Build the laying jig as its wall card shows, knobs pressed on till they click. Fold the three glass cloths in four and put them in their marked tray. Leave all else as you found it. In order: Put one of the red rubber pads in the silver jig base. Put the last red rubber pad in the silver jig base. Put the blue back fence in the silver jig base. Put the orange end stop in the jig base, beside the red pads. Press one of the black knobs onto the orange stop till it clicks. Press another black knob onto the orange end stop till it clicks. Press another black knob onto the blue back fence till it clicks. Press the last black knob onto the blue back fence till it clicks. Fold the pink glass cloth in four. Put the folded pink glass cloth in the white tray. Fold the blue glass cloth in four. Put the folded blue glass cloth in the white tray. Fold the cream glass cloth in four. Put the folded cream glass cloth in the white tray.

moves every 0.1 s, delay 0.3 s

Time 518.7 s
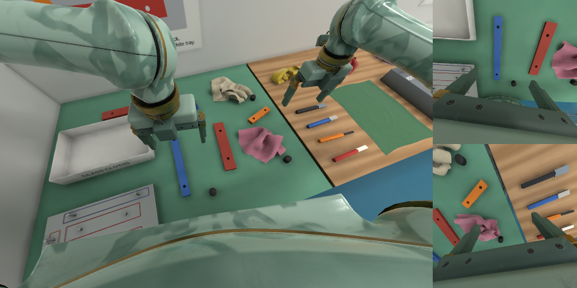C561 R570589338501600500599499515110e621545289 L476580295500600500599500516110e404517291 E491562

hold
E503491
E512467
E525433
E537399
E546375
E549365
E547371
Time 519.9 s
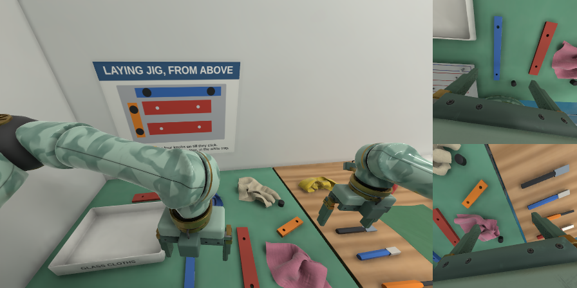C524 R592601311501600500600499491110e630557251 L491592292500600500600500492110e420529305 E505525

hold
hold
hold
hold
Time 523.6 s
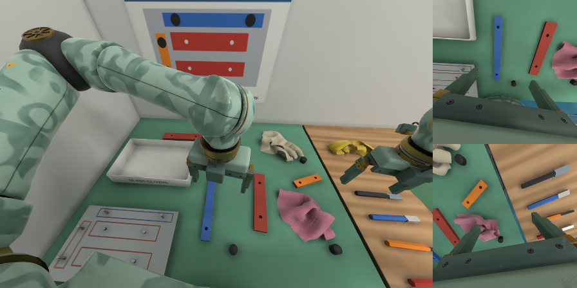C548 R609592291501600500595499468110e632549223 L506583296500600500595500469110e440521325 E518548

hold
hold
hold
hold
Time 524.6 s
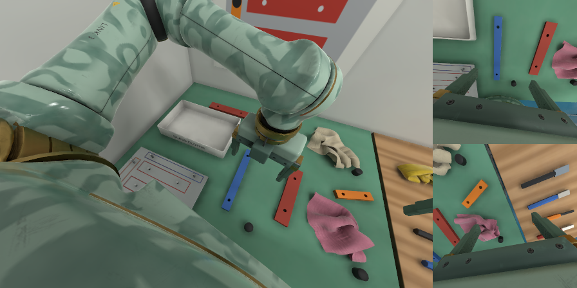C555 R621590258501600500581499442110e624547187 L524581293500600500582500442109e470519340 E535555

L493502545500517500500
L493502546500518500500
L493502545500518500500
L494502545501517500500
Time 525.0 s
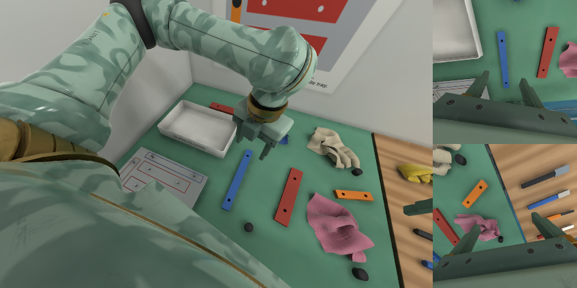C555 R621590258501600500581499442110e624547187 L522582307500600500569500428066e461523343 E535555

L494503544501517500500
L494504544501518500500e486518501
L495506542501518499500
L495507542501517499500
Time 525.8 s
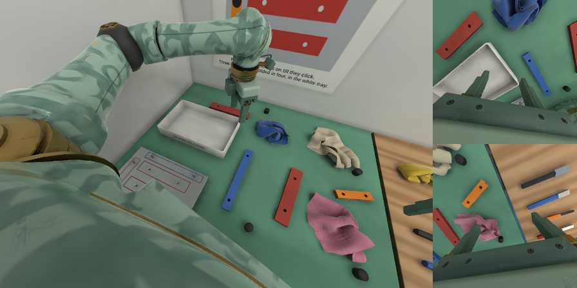C555 R621590258501600499581499442110e624547187 L517586344500600499525499403066e445537345 E535555

L499513537501518499500
L499514536501517499500
L500514536501517499500
L500514536501517500500
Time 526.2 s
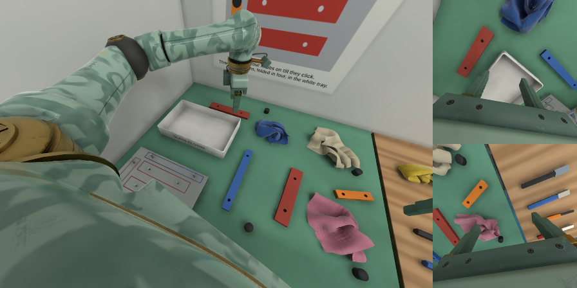C555 R621590258501600499581499442110e624547187 L516591361499600499499499400066e446542344 E535555

L500514536501518500500
L500514535501517499500
L500511528502514499500
L500508520502510500500
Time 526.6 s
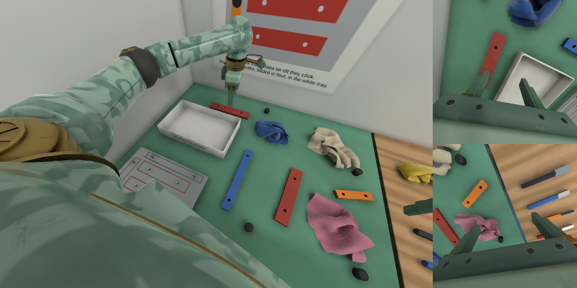C555 R621590258501600499581499442110e624547187 L515596374500600499477499403066e450548344 E535555

L501504511502506500500
L501500504501502499500
hold
L501499499
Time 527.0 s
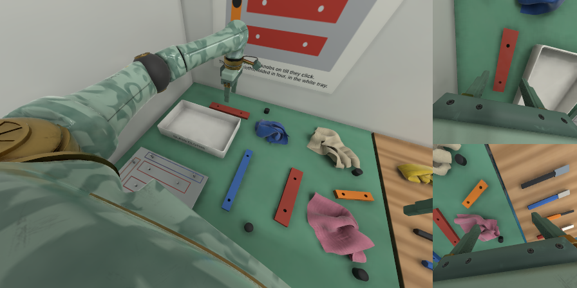C555 R621590258501600499581499442110e624547187 L515602387499600499456499410066e457551343 E535555

hold
hold
L501499499
L501498499
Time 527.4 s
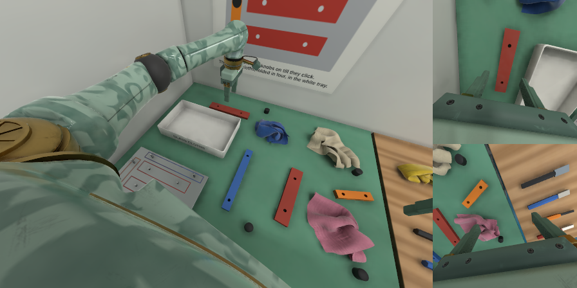C555 R621590258501600499581499442110e624547187 L515602387500600500456500410066e458551343 E535555

hold
hold
hold
L500505499
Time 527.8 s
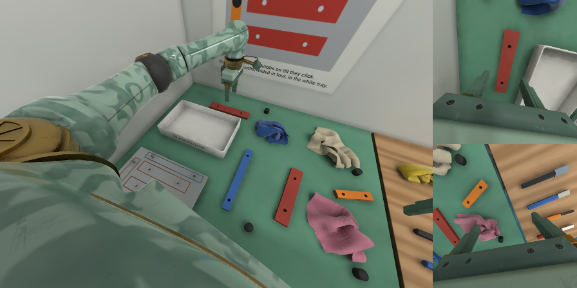C555 R621590258501600499581499442110e624547187 L515602387500600500456500410066e458551343 E535555

L500511499500499500500
L499518500
L499522500500499500500
L499525499500498500500
L499525499
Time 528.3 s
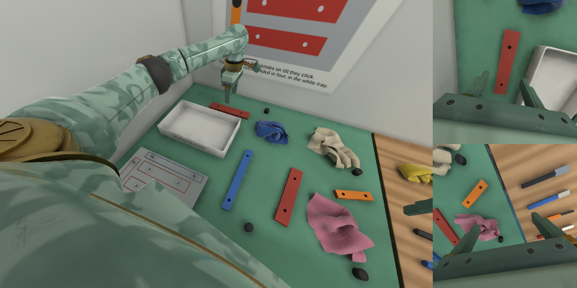C555 R621590258501600499581499442110e624547187 L515605387500600500456500410066e458552342 E535555

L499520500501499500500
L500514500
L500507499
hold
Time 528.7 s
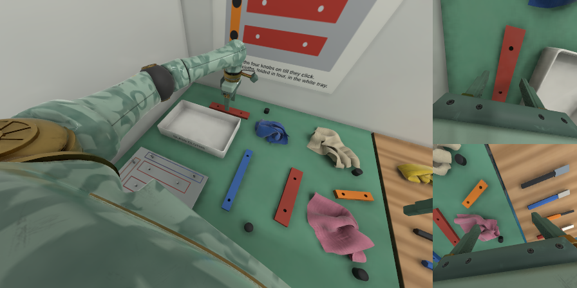C555 R621590258501600499581499442110e624547187 L515615387500600500458500409066e459557341 E535555

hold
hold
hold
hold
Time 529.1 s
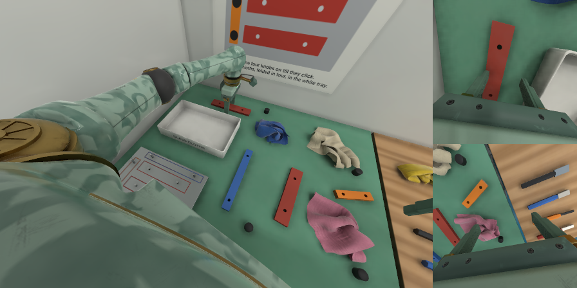C555 R621590258501600499581499442110e624547187 L515618387500600500458500409066e459559341 E535555

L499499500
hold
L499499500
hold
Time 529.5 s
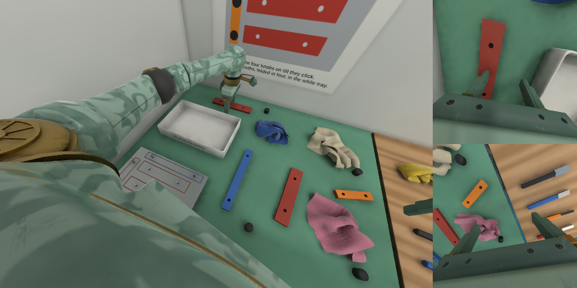C555 R621590258501600499581499442110e624547187 L515618387500600500458500409066e459559341 E535555

hold
L502500504500499500522
L504499508
L508499513
L510499516
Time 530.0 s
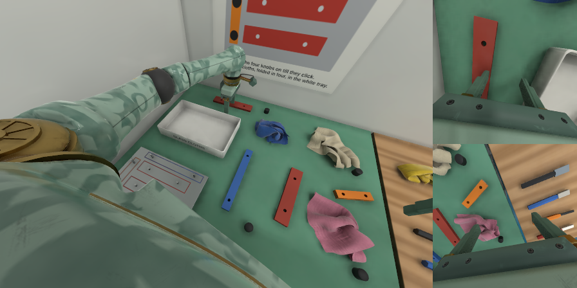C555 R621590258501600499581499442110e624547187 L515618387500600500458500409067e459559341 E535555

L509499515
L507498511
hold
hold
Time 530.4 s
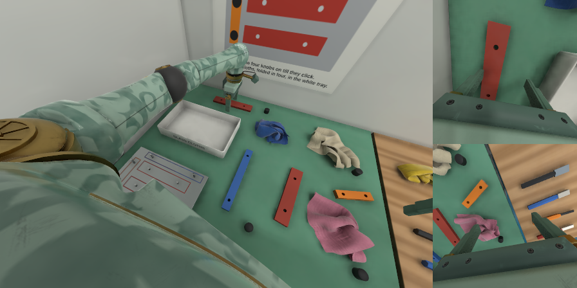C555 R621590258501600499581499442110e624547187 L518618393500600500459500409088e468556339 E535555

hold
hold
L500500500
L500502500
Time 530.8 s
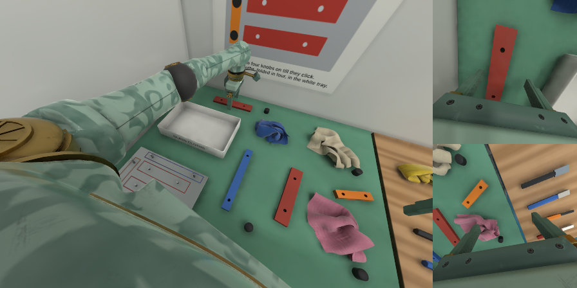C555 R621590258501600499581499442110e624547187 L519617395500600500459500409088e475554338 E535555

L500504500
L499505500
L499505500
L500505499
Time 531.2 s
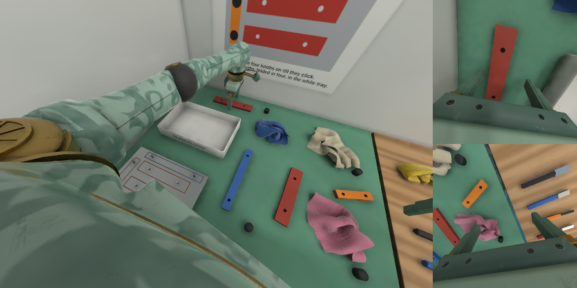C555 R621590258501600499581499442110e624547187 L520618395500600500459500409088e476554338 E535555

L500505499
L500503500
L500502500
L500501500
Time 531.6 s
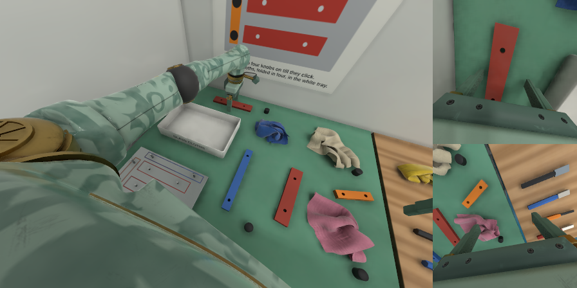C555 R621590258501600499581499442110e624547187 L519621395500600500459500409088e477555337 E535555

L499502500
L500502500
L500502499
L500501499
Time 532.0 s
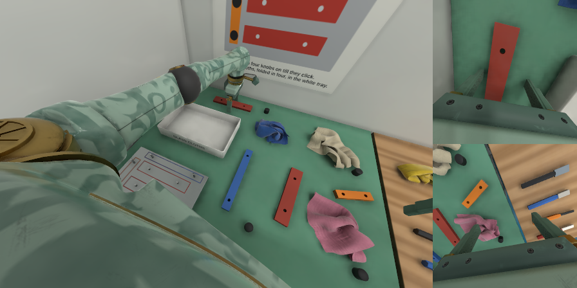C555 R621590258501600499581499442110e624547187 L519622395500600500459500409088e478555336 E535555

L499501500
L500502500
L500502500
L500502500
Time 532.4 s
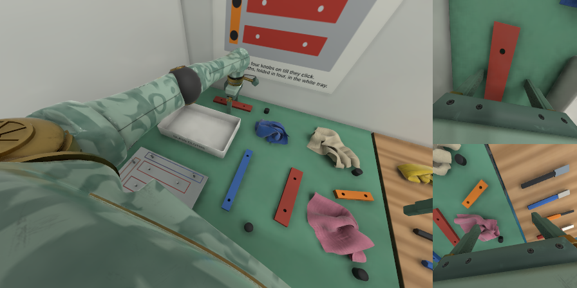C555 R621590258501600499581499442110e624547187 L519623395500600500459500409088e478555336 E535555

L500502500
L500500500
hold
hold
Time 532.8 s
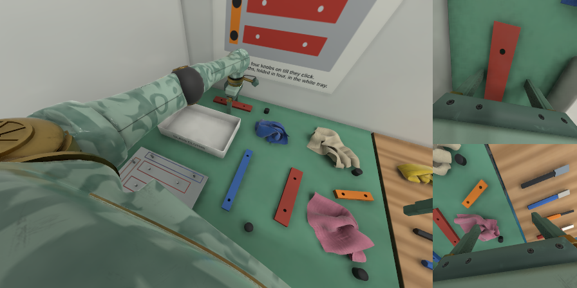C555 R621590258501600500581499442110e624547187 L519623395500600500459500409088e480555336 E535555

hold
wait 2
L499499500500499500492
L499498500
L500498500500500500492
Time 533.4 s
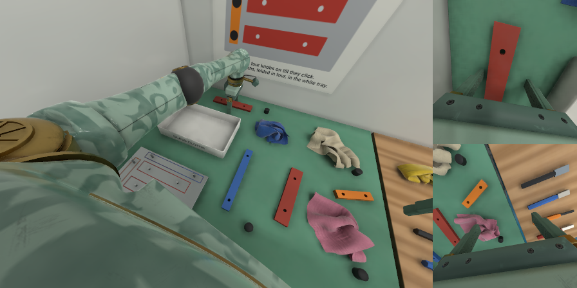C555 R621590258501600499581499442110e624547187 L520623395500600500459500409088e480555336 E535555

hold
L500499499500500500492
hold
L499499500500500500492
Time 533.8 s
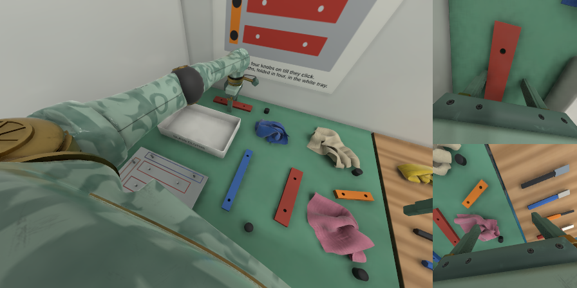C555 R621590258501600499581499442110e624547187 L519623395500600500459500409072e480555336 E535555

hold
L500499499500500500492
hold
L499500500500500500492
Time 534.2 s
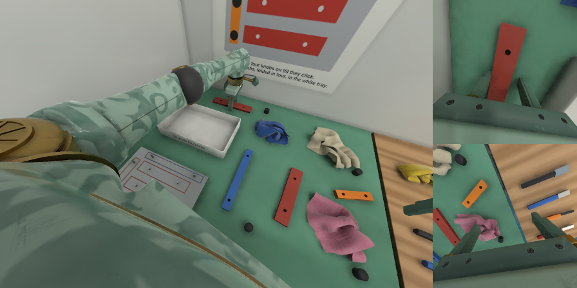C555 R621590258501600499581499442110e624547187 L519623395499600500459500409056e480555336 E535555

hold
L500499500500500500492
hold
hold
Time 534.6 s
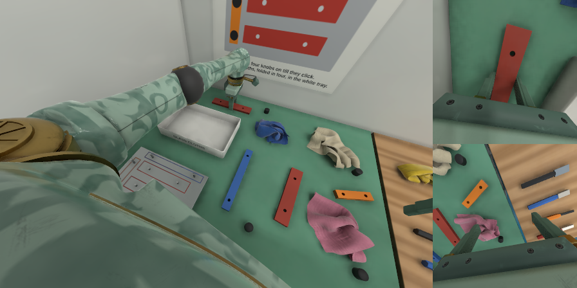C555 R621590258501600499581499442110e624547187 L519623395499600500459499409040e480555336 E535555

hold
L500491499500500499492
L499480498
L497468497
L497461495500501500500
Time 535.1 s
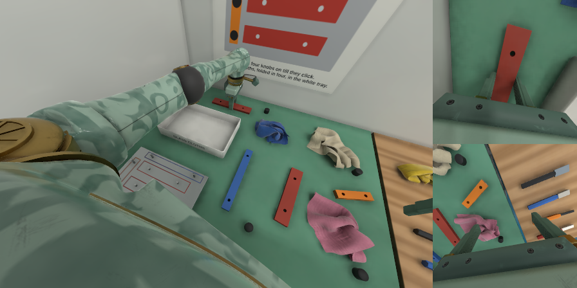C555 R621590258501600499581499442110e624547187 L519623395499600500459499409038e481555335 E535555

L495459492
L492464488
L489472482
L486480475499501499500
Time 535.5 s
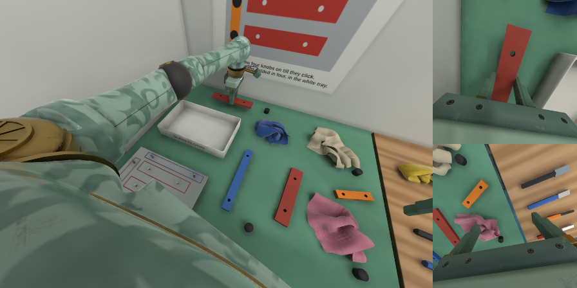C555 R621590258501600499581499442110e624547187 L519611394500600500459500409038e471553339 E535555

L482487469e459499505
L478492464499501500500
L477495461499501501500
L477496460499502501500
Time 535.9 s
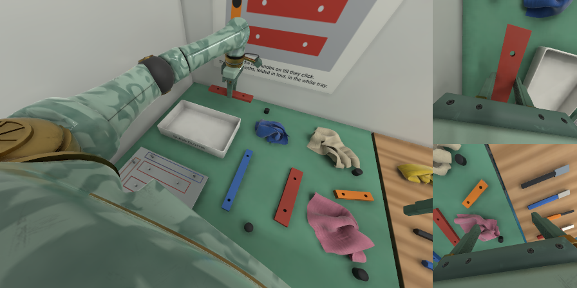C555 R621590258501600499581499442110e624547187 L515599387501600501458501409038e457552342 E535555

L477496460
L478496462
L481497468498501500500
L487498477
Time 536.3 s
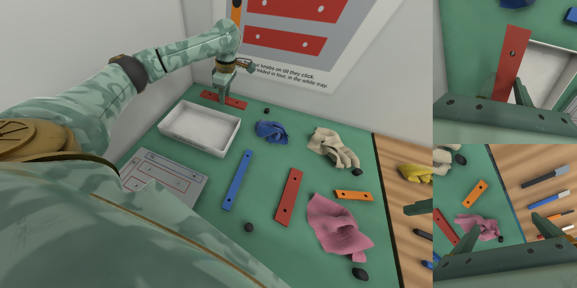C555 R621590258501600499581499442110e624547187 L506597372501600502457502410038e440552343 E535555

L493499488
hold
hold
hold
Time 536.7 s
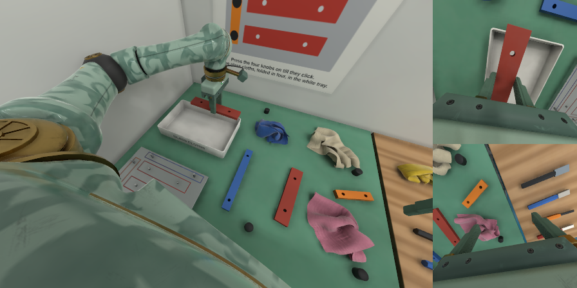C555 R621590258501600499581499442110e624547187 L499596359501600501456501410038e428550341 E535555

B496499500
B485496500
B471492500
B458488500
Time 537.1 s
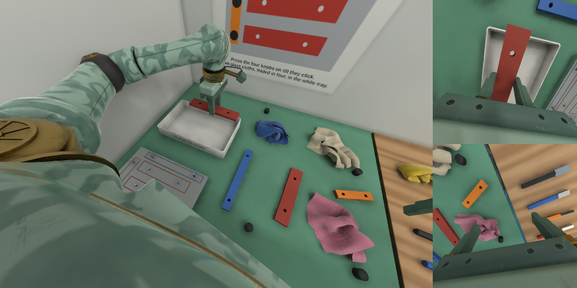C555 R621590258501600499581499442110e624547187 L498596358501600500456501410038e428550341 E535555

B449485500
B447485500
B450486499
B457488499
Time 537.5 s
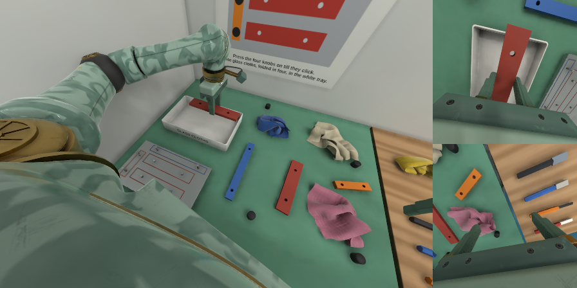C555 R621590258501600499581499442110e624547186 L498596358501600500455500410038e428550340 E535555

B470491500
B486496500
hold
hold
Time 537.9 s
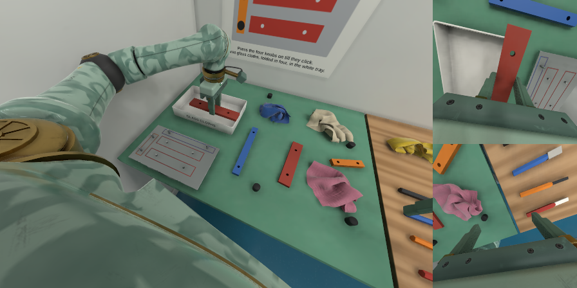C555 R621590258501600500581499442110e624547187 L498596358501600500456501410038e428550341 E535555

hold
hold
E493501
E471504
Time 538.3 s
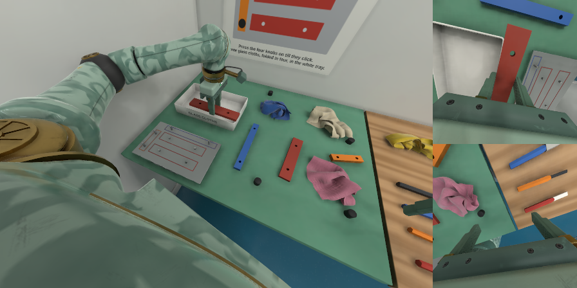C555 R621590258501600499581499442110e624547186 L498596358501600500456500410038e428550340 E535555

E438509
E405515
E381519
E373520
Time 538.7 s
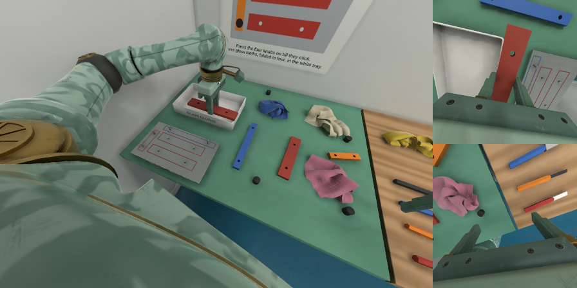C555 R620590262501600499583499445110e625547191 L494596358501600500458501409038e424550338 E533555

E383518
E410514
hold
hold
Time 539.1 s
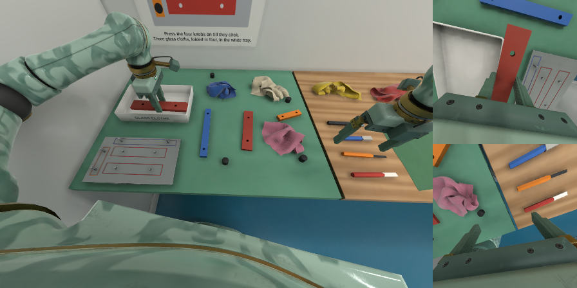C559 R597589312501600500599499485110e632545250 L442595345501600501501501400038e387549298 E508559

hold
hold
hold
hold
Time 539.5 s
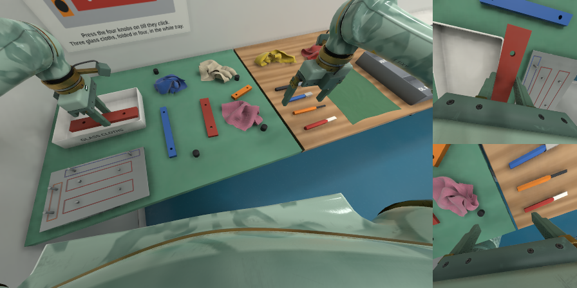C562 R569588338501600500599499516110e621545290 L411594323501600501531501405038e373548262 E491562

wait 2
L499499499 B500499500
L498499498 B501498500
L497499497 B501497500
L496500497 B502496500
L495500496 B503494500
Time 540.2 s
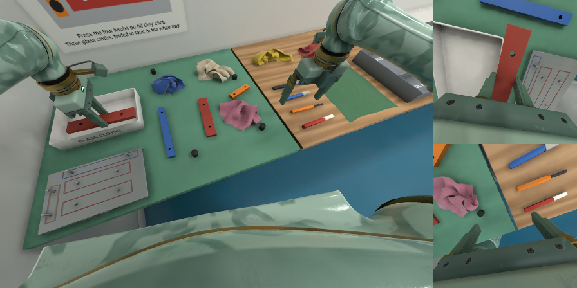C562 R568588339501600500599499517110e620545291 L410594323501600501532501405038e373548261 E490562

L495499495 B503493500
L494499495 B503492500
L492499493 B504491500
L491499493 B505490500
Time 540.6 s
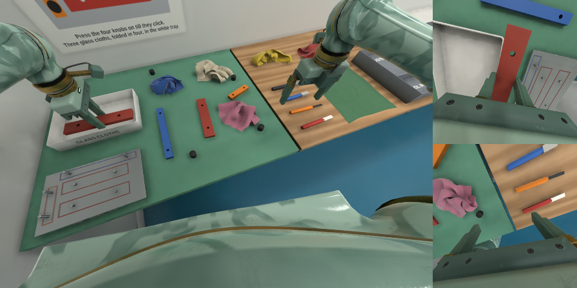C562 R568588339501600500599499517110e620545290 L408594321501600501532501405038e372548259 E490562

L490499493 B505489500
L489499492 B506489500
L489499491 B506488500
L488500491 B506487500
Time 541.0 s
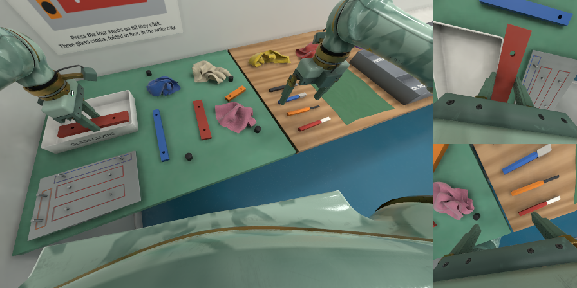C562 R568588339501600500599499517110e620545290 L405594319501600501532501405038e370548255 E490562

L488500491 B506486500
L487498491 B507485500
L486499490 B507484500
L487499490 B507485500
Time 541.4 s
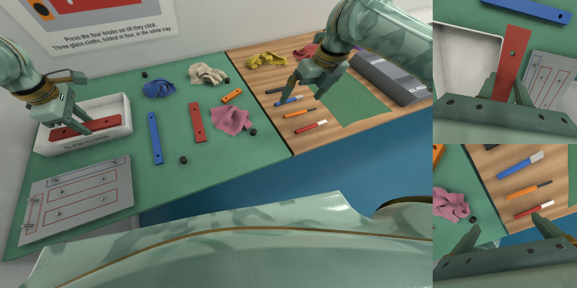C562 R568588339501600500599499517110e620545290 L400594315501600501532501405038e367547250 E490562

L486499489 B507485500
L485499489 B508484500
L486500490 B508484500
L486499490 B507484500
